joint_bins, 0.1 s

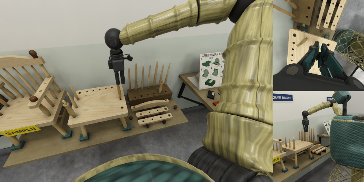R joints 137 40 52 118 119 72 -19, 620 -146 400, 0 0 -100, -99 17 0, 9. Torso joints 545. Base. Head -24 43. Camera 126 -34 779, 67 -29 -68, -40 -92 0

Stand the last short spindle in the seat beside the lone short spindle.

127 128 127 128 127 127 128 0 128 128 128 128 128 128
